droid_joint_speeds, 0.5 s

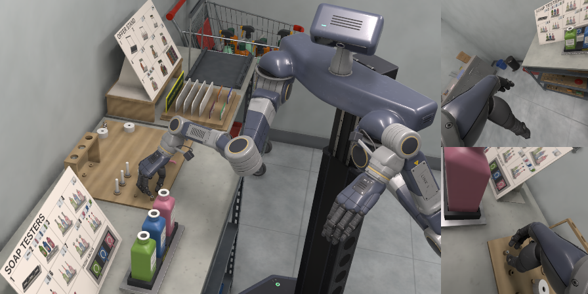R joints -29 73 110 107 -29 -72 -89, 454 -341 54, 0 0 -100, 100 -9 0, 18, tips 15 30 124, 24 62 125, 6 64 125, -9 40 65, -21 39 59. L joints 79 81 -30 116 87 -116 26, 349 351 381, 0 0 -100, -100 0 0, 96, tips 15 12 123, 21 -106 124, 4 -106 125, -13 -107 122, -28 -104 102. Torso joints 635. Base. Camera 1238 943 1286, -52 -63 -57, -80 60 6

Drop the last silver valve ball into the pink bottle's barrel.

[0.01, -0.07, 0.10, -0.09, 0.11, 0.08, -0.05, 0.94, -0.001, 0.008, 0.000, 0.000, -0.010, 0.000, 0.000, -0.012, 0.000, 0.000, 0.000, 0.000, 0.000, 0.000, 0.000, 0.00, -0.01, 0.00, 0.00, 0.00, 0.00, 0.00, 0.00, 0.000, 0.000, 0.000, 0.000, 0.000, 0.000, 0.000, 0.000, 0.000, 0.000, 0.000, 0.000, 0.000, 0.000, 0.000, 0.002, 0.000, 0.000, 0.000]
